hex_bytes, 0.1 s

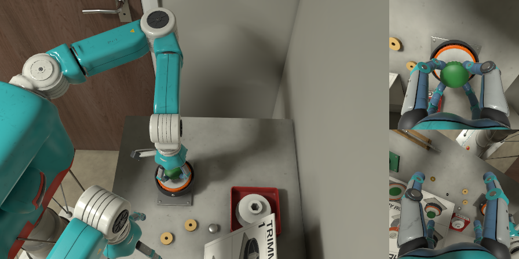R -170 800 223, 0 100 0, 36 0 93, 126, tips 0 -73 123, 72 0 123, 0 72 123, -72 0 123. L -94 954 483, 0 100 1, -79 -1 61, 46, tips 0 30 122, 29 0 122, 0 -30 122, -30 0 122. Camera 1830, -3 84 54, 100 4 0

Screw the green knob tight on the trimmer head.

8008008008008008000008008008008008008008008008008008008008018007FB802800876C0B800800800800800800800800800800800800
